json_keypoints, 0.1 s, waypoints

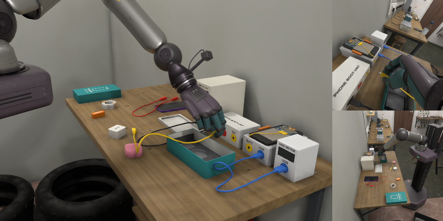R 451 -349 65, 32 -14 -94, -39 -92 0, 6, tips 15 35 124, 24 56 126, 7 56 125, -10 43 56, -22 42 51. Base. Camera -229 -730 408, 73 59 -35, 63 -78 0
{"arm": {"points": [413.2, -332.2, 178.0, 456.6, -336.4, 65.4, 446.2, -360.7, 65.4], "thumb": [15.4, 34.7, 124.3], "index": [24.1, 56.5, 125.9], "middle": [6.6, 55.8, 125.1], "ring": [-10.1, 42.8, 56.0], "little": [-21.8, 41.6, 50.8]}, "base": [0.0, 0.0, 0.000]}

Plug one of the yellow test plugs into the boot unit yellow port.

{"arm": {"points": [424.9, -337.2, 169.5, 467.1, -344.4, 56.9, 459.3, -362.9, 57.0], "thumb": [19.7, 57.8, 115.3], "index": [21.7, 44.5, 121.7], "middle": [5.6, 45.4, 119.5], "ring": [-10.5, 42.3, 55.8], "little": [-21.4, 41.7, 50.6]}, "base": [0.1, 0.1, 0.000]}
